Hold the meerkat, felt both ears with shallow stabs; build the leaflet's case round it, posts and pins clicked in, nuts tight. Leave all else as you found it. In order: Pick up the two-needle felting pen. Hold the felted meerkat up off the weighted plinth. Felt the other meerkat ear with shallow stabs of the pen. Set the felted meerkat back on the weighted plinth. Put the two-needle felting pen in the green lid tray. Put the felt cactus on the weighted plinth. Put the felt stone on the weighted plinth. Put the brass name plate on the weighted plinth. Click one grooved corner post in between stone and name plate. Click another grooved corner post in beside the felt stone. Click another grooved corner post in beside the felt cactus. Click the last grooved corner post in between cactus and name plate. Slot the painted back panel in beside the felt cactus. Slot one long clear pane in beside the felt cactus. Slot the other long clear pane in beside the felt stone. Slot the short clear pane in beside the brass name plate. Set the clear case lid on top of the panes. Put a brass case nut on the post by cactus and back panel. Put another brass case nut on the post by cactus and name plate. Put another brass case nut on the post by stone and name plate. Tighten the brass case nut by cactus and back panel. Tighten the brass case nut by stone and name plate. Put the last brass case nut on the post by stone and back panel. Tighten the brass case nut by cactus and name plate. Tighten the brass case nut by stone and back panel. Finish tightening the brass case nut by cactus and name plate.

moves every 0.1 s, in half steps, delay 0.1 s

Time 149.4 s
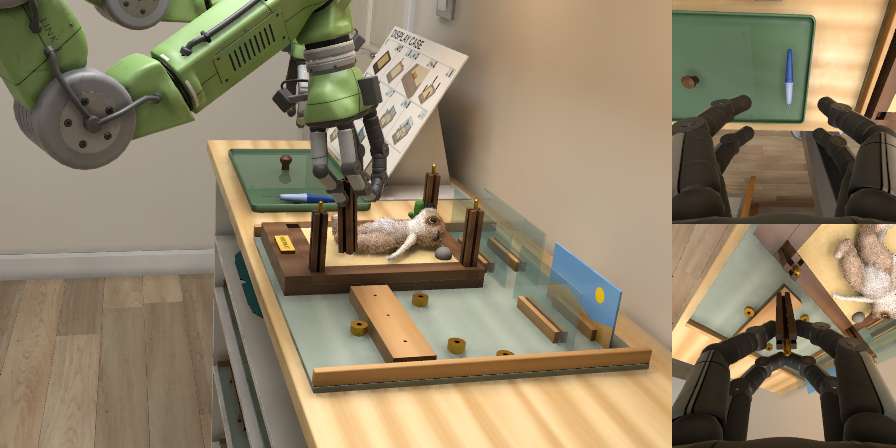C520 R511575481528596494543493590010t518489645i518515646m482505645r482497645e437549441 L491576582499600499524499403065t519541647i518460647m482460647r482540647e426528544

R481490617495442503500
R475494616496442505500
R469502614496446508500
R466514603496454508500
R468528587497462507500
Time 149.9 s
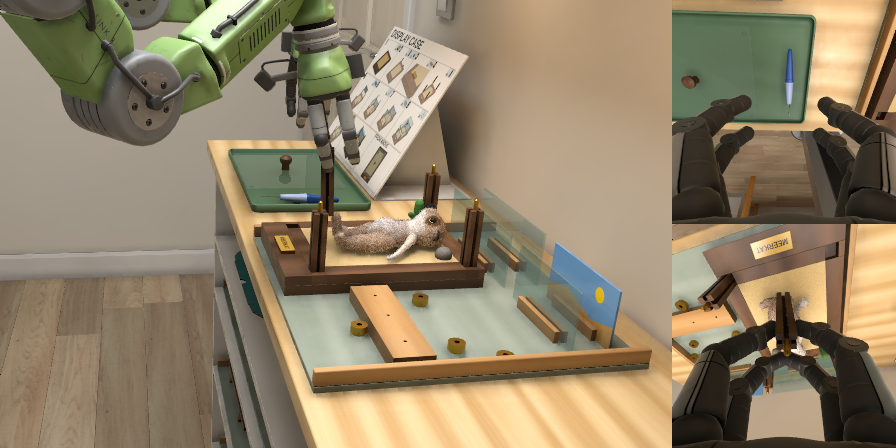C520 R504575513525597502493500600010t518489645i518515646m482505645r482497645e446546454 L491576582499600499524500403065t519541647i518460647m482460647r482540647e426528544

R476538560499474506500
R486540529502484503500
R494530509
R497514499503496501500
hold
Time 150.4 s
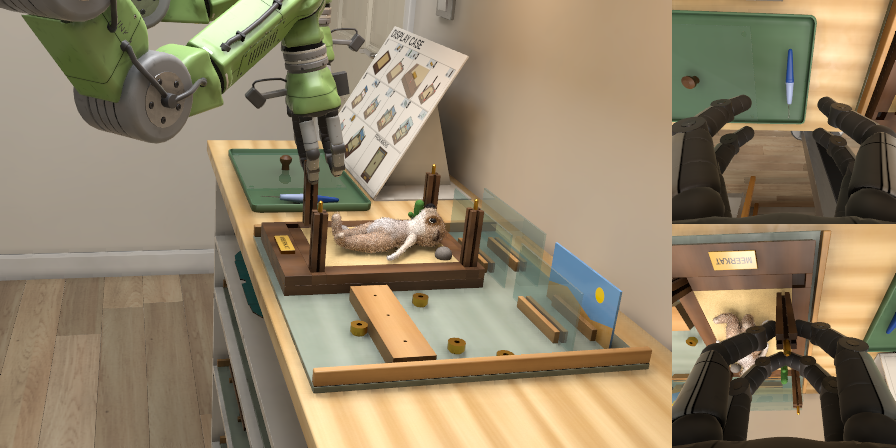C520 R500584525521598505476500597010t518489645i518515646m482505645r482497645e448547460 L491576582499600499524499403065t519541647i518460647m482460647r482540647e426528544

hold
hold
R486502507
R473504514503502501500
R473504514504502502500
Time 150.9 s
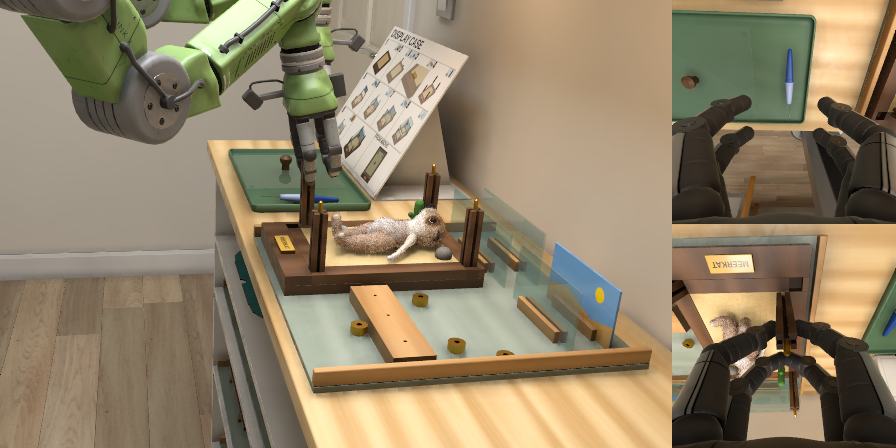C520 R498584526521598506475499597010t518489645i518515646m482505645r482497645e447547460 L491576582499600499524499403065t519541647i518460647m482460647r482540647e426528544

R478504510504500502500
R486502505
hold
hold
hold
R499502498
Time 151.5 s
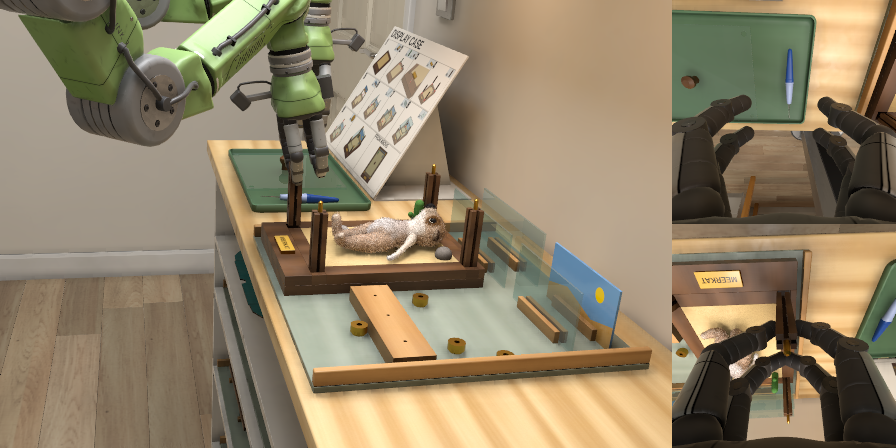C520 R494585528520598508476497597010t518489645i518515646m482505645r482497645e446547459 L491576582499600499524499403065t519541647i518460647m482460647r482540647e426528544

R499506498
R499508498
R499510498t500533478
R498510497
R498510497
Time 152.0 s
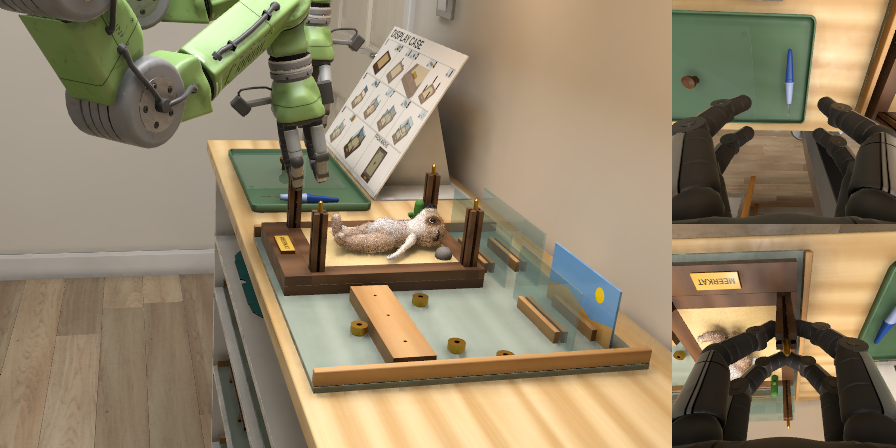C520 R494588528519598508476497597010t518489645i518515646m482505645r482497645e446548459 L491576582500600499524499403065t519541647i518460647m482460647r482540647e426528544

R499510498
R499510498
R498510497
R498512497
R498516497
